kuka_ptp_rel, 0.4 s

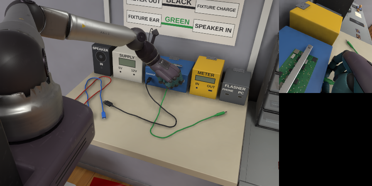R joints -33 95 -71 80 61 40 75, 628 -178 27, 27 -4 -96, -15 -99 0, 3, tips 15 32 106, 19 56 109, 7 45 63, -10 43 56, -22 42 51. Torso joints 813. Base. Camera -256 -306 579, 80 23 -55, 28 -96 1

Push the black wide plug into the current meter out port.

PTP_REL {A1 -0.31, A2 -0.36, A3 0.02, A4 0.59, A5 -0.01, A6 -0.07, A7 -0.27}
GRIP(8.9)
SET_thumb({thumb_x 2.0, thumb_y 1.6, thumb_z 0.9})
SET_index({index_x -1.8, index_y 5.0, index_z -1.7})
SET_middle({middle_x 0.0, middle_y -0.3, middle_z 9.0})
SET_ring({ring_x 0.2, ring_y -1.7, ring_z 6.5})
SET_little({little_x -0.2, little_y -2.4, little_z 6.3})
